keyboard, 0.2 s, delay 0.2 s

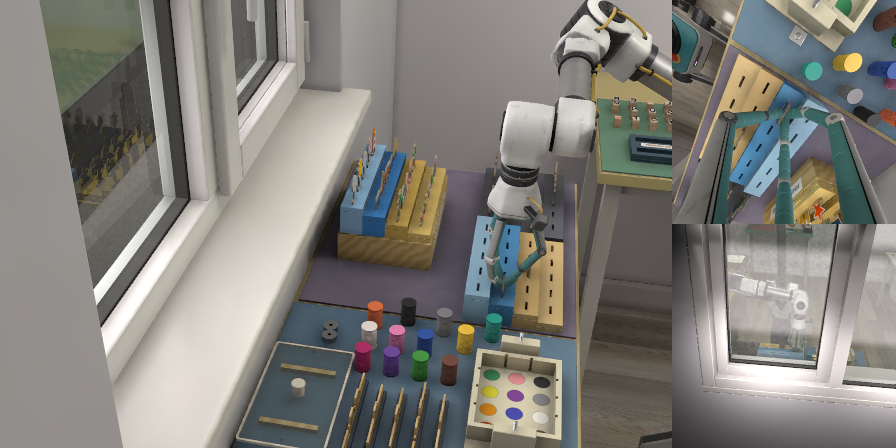R 286 889 1202, -2 100 1, -98 -2 21, 0, tips 0 -8 198, 5 3 199, -4 3 199. Base. Camera 937, 0 54 84, 100 0 0

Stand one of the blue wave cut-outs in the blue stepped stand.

> thumb 0 -16 3 index 20 12 7 middle -17 11 6
